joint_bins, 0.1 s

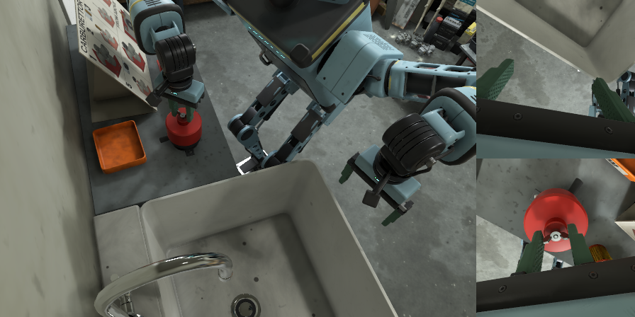R joints 140 7 -91 86 -73 92 -130, 485 33 121, -1 0 -100, 48 -88 0, 33. L joints 61 121 -12 111 122 -95 12, 336 503 211, 0 0 -100, 0 -100 0, 110. Torso joints 299. Base. Camera 781 568 878, -37 -38 -85, -78 62 6

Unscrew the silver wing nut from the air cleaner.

128 128 128 128 128 128 128 101 128 128 128 128 128 128 128 255 128 128 128 128
